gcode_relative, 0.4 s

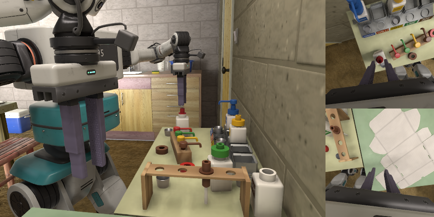R 375 -306 184, 0 0 -100, 0 -100 0, 34. L 279 357 154, 0 0 -100, 17 -99 0, 34. Base. Camera 649 -574 359, -44 87 -23, 90 44 -3

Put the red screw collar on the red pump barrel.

T2 G91 G1 X-0.2 Y1.7 Z25.2
